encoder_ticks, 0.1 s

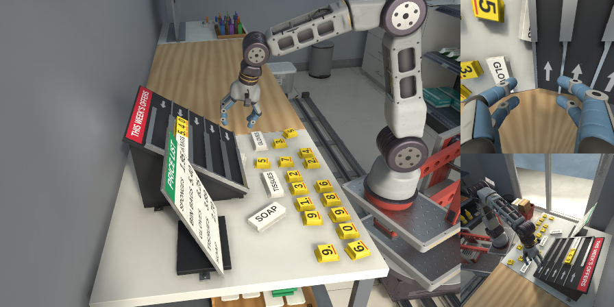R joints 32 8 101 -10 57 -3, 744 -309 104, 12 -25 -96, 90 -39 21, 65, tips 18 -40 146, 18 41 147, -18 40 146, -18 -40 146. Torso joints 158. Base. Camera 1222 575 629, -38 -75 -55, -88 47 -4
2409,2140,3201,1931,2699,2018,65,18,-40,146,18,41,147,-18,40,146,-18,-40,146,158,0,0,2048

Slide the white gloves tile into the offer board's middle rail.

2478,2150,3226,2017,2755,1882,65,18,-40,146,18,41,146,-18,41,146,-18,-40,146,158,0,0,2048
